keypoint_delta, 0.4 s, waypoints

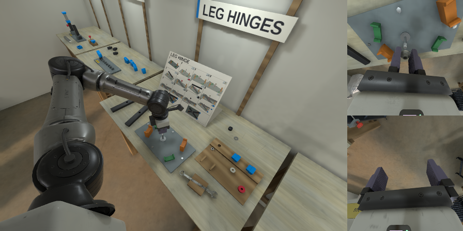R 264 388 -359, 0 100 0, 37 0 -93, 94. L -57 548 393, 0 100 0, 32 0 -95, 21. Base. Head 68 49. Camera 646, 0 75 66, 100 0 0

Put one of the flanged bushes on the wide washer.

R500500500 L500525500493499521507499481 B500500500 E499500
